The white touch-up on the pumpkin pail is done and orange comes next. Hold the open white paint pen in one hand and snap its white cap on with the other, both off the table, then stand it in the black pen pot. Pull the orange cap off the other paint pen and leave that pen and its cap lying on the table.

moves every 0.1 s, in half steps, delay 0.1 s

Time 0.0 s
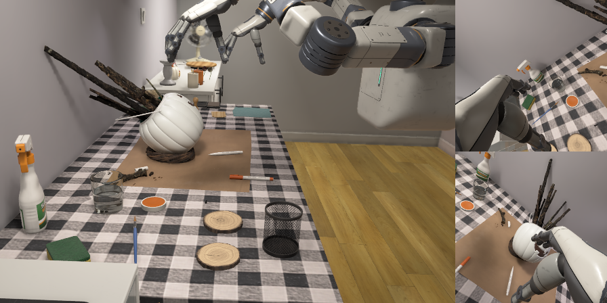C520 R513544569501600500400501494096t515488623i521606624m504606625r487607622l472604602e589490616 L484532478500600500600500506096t515512623i521394624m504394625r487393622l472396602e544520436

hold
R500504500 L500504500
R500512500e500512500 L500512500e500512500
R500522500e500524500 L500522500e500524500
R500534500e500534500 L500534500e500534500
R500542500e500538500 L500542500e500540500
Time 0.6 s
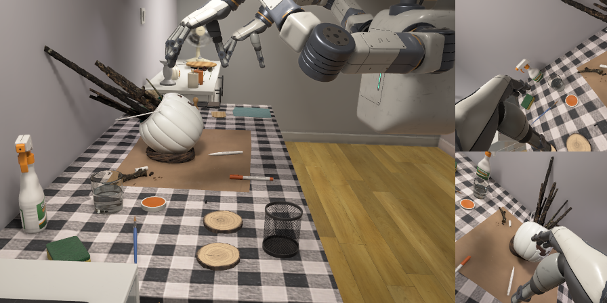C520 R513549569501600500400501494096t515488623i521606624m504606625r487607622l472604602e589495616 L484537479500600500600500506096t515512623i521394624m504394625r487393622l472396602e544525436

R500552500e498544501 L500552500e501548497
R500546500e498544501 L500546500e501544497
R500542500e500542500 L500542500e500540500
R500542500e500542500 L500540500e500542500
R500540500e500542500 L500540500e500542500
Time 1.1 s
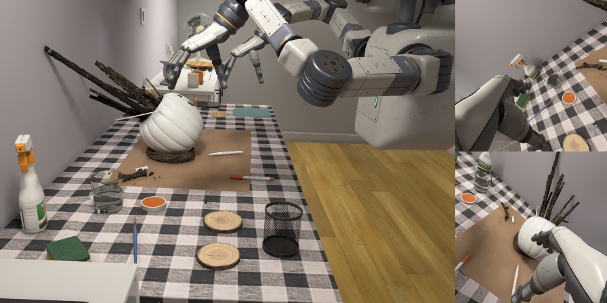C520 R513563570501600501400501494096t515488623i521606624m504606625r487607622l472604602e589507616 L484551479500600500600500506096t515512623i521394624m504394625r487393622l472396602e545537436

R500540500e500540500 L500540500e500540500
R500538500e500538500 L500538500e500538500
R500538500e500538500 L500540500e500540500
R500538500e500540500 L500538500e500540500
R500540500e500540500 L500538500e500540500
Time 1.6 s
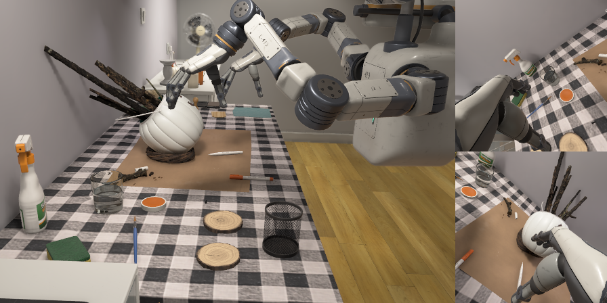C520 R513573570501600501400501494096t515488623i521606624m504606625r487607622l472604602e589518616 L484561479500600499600500506096t515512623i521394624m504394625r487393622l472396602e545548436

R500538500e500538500 L500538500e500538500
R500540500e500538500 L500540500e500538500
R500538500e500538500 L500538500e500538500
R500538500e500538500 L500538500e500538500
R500536500e500538500 L500536500e500536500
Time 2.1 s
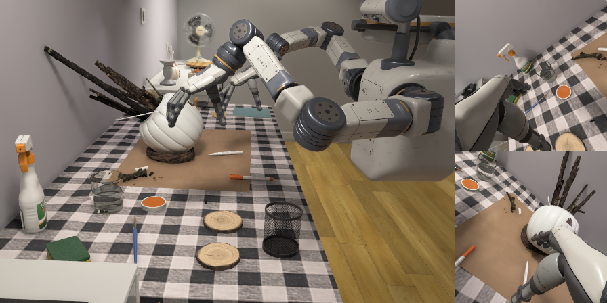C520 R513583570501600500400501494096t515488623i521606624m504606625r487607622l472604602e589528616 L484571479500600500600500506096t515512623i521394624m504394625r487393622l472396602e545559436

R500538500e500538500 L500538500e500538500
R500536500e500538500 L499534498e500536500
R500528500e502534499 L500528500e499532503
R500516500e503526497 L500518500e499522503
hold
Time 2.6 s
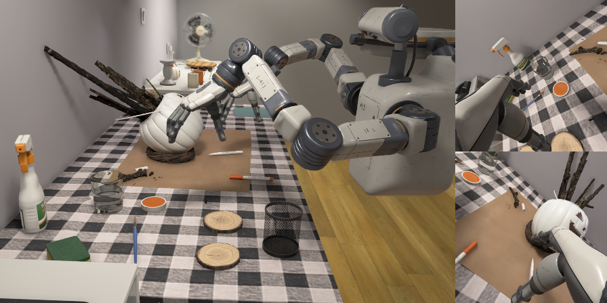C520 R513591569501600500400501494096t515488623i521606624m504606625r487607622l472604602e589538616 L483580478500600500600500507096t515512623i521394624m504394625r487393622l472396602e544568436

hold
R500500500
hold
hold
R497506499499498503500t500506501i500494501m500493500r500493500l500495503
R496512499499496509500t500512501i500488501m500488500r500488500l500491505
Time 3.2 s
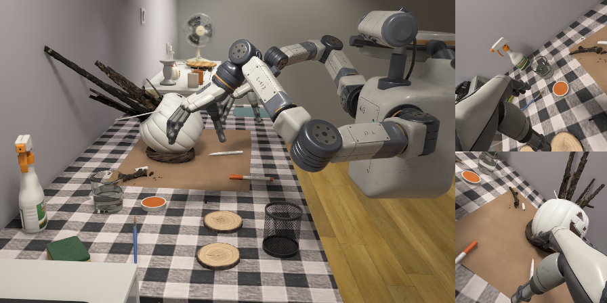C520 R513591569500600500400500494096t515488623i521606624m504606625r487607622l472604602e590538616 L483580478500600499600500506096t515512623i521394624m504394625r487393622l472396602e544568436

R493518498498492513500i500486501m500488500r500488500
R488522495496488520500t500513500i500488500m500488500r500488500l501491504
R484530497495486525500t500512500i500489500m500488500r500488500l501490503
R484534497494484527500t500507501i500498500m500498500r500494500l501494502e512610530
R486530494495486525500t501524498i500488499m500494499r500494500l500494501
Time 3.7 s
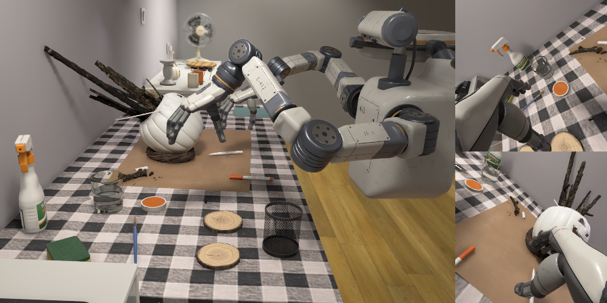C520 R510598569483599496403483484065t515507624i521586626m504587625r488587622l473589609e592556622 L483580478500600500600500506096t515512623i521394624m504394625r487393622l472396602e544568436

R487524492496488520500t500506500i500497500m500498500
R487522494497490518500t501523496i500487499m500491499
R482526495499490517500t499491500i500503500m500498500e507586489
R470526486502488520500m500499500e494546487
R465522482507492515500e475530487
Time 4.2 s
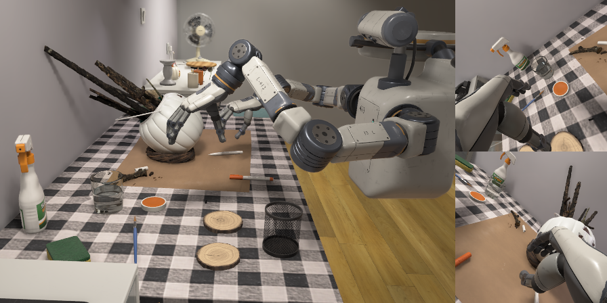C520 R504604566466593491410464474044t515521624i521579625m504582625r488583622l473586609e592584621 L484580478500600500600500506096t515512623i521394624m504394625r487393622l472396602e544568436

R462514479511496509500e455542479
R460508475512496505500
R457508472514496504500
R440510463521500502500
R423508449527500500500e391530430
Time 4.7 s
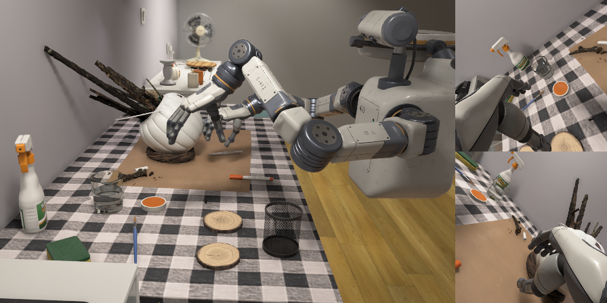C520 R492608560460591501414462465057t514511624i521583625m504583625r488583622l472586609e575597611 L484580478500600499600500506096t515512623i521394624m504394625r487393622l472396602e544568436

R419506444531500498500e395496435
R418508448532500500500e405472438
R413510457530500501500e417460443
R413512471527500500500e428450445
R409514485527500500500e441450447
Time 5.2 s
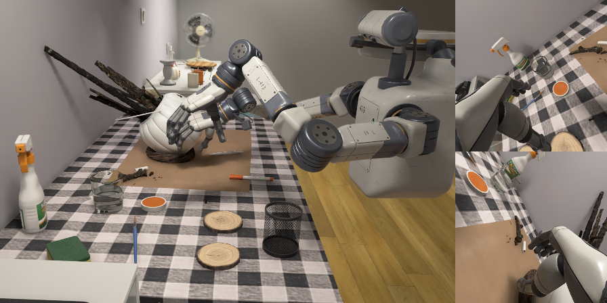C520 R469610547461588527414475456057t514511624i521583625m504583625r488583622l472586609e549590594 L483580478500600499600500506096t515512623i521394624m504394625r487393622l472396602e544568436

R406518496525500500500e449448445
R407520505523500501500e454448441
R408520508521500502500e457450432
R416518508519500500500e465462423
R431514507515500500500e476474424
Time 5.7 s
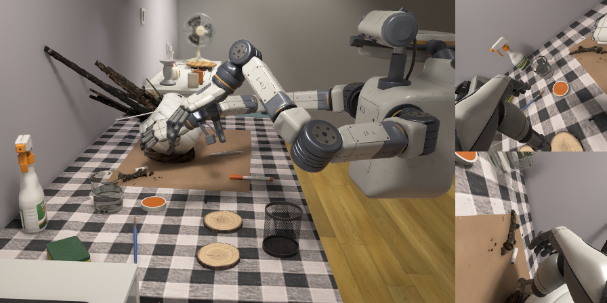C520 R442615548462578549414489451057t514511624i521583625m504583625r488583622l472586609e537576575 L483580478500600499600500506096t515512623i521394624m504394625r487393622l472396602e544568436

R451514505509500501500e482480437
R466508505505500503500
hold
R497504503
hold
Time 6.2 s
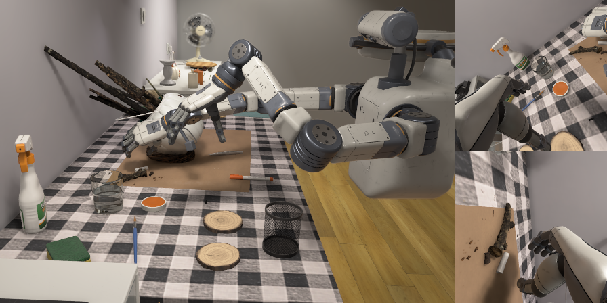C520 R435616549461575553414491450057t514511624i521583625m504583625r488583622l472586609e534573565 L483580478500600499600500506096t515512623i521394624m504394625r487393622l472396602e544568436

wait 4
R500502500
hold
hold
R502502499
R502510499
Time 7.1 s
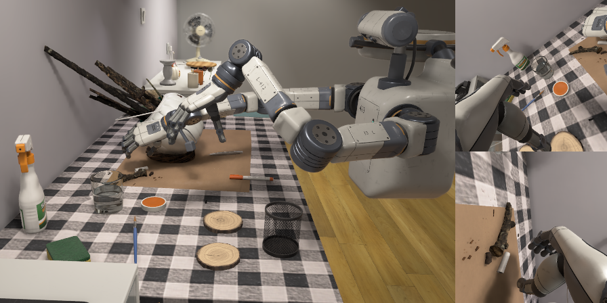C520 R435616549461576553414491450057t514511624i521583625m504583625r488583622l472586609e534574565 L483580478500600500600500506096t515512623i521394624m504394625r487393622l472396602e544568436

R501520502502500499500
R501530502e501502496
R503536503
R503536503500498500500e499504498
R503536501500498500500e503502497
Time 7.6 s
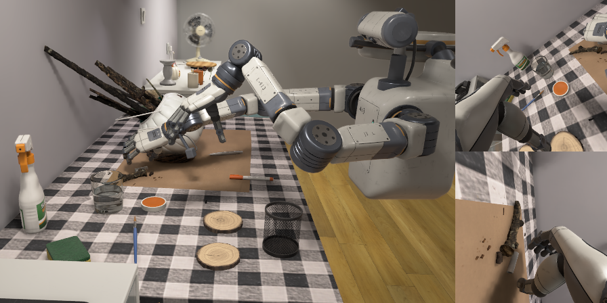C520 R435623550461575553414491450057t514511624i521583625m504583625r488583622l472586609e534575565 L483580478500600499600500507096t515512623i521394624m504394625r487393622l472396602e544568436

R500528500e502506493
R500522500e499506490
R500516500
R501514502t502500500
R501514502t504500501
